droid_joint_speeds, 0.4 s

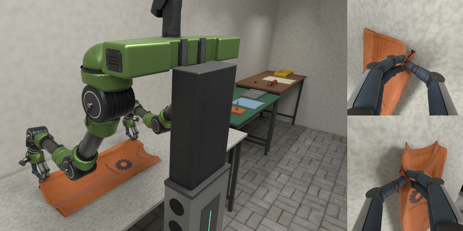R joints 13 33 64 6 -76 163, 645 -350 903, -32 -1 -95, -95 -5 32, 0, tips 0 -5 140, 12 9 145, -12 9 144. L joints 2 28 71 -9 -79 -168, 631 252 903, -32 -1 -95, 91 26 -31, 0, tips 0 7 141, 12 -7 143, -12 -6 143. Torso joints 689. Base. Camera -524 651 1670, 59 -72 -36, -76 -65 3

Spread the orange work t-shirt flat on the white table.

[-0.02, 0.10, -0.39, -0.04, 0.24, 0.02, 1.00, 0.000, 0.000, 0.000, 0.000, 0.000, 0.000, 0.000, 0.000, 0.000, 0.01, 0.07, -0.33, 0.03, 0.22, -0.02, 1.00, 0.000, 0.000, 0.000, 0.000, 0.000, 0.000, 0.000, 0.000, 0.000, 0.000, 0.000, 0.000, 0.000]
